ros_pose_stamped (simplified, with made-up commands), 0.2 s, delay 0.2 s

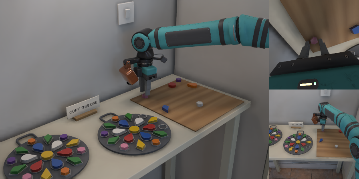R 811 232 38, 0 -1 -100, -98 20 -1, 32. Camera -45 1062 597, 67 -61 -42, -68 -74 -2
pose: {position: {x: 0.8114, y: 0.2320, z: 0.0378}, orientation: {x: 0.632, y: -0.775, z: 0.004, w: 0.000}}
gripper: {position: 0.0323}

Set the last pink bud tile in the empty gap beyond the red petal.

pose: {position: {x: 0.8112, y: 0.2321, z: 0.0257}, orientation: {x: 0.634, y: -0.773, z: 0.003, w: 0.002}}
